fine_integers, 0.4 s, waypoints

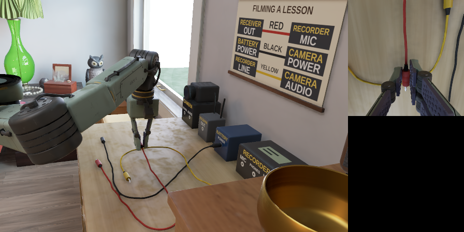R 590 -114 851, 1 6 -100, -98 21 0, 12. Base. Camera 245 -853 1241, 49 80 -35, 86 -51 5
58983,-11381,85107,-19471,24088,565,1163,0,0,0

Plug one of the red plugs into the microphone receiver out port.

64264,-10237,86219,-14087,27450,451,0,25,-11,2
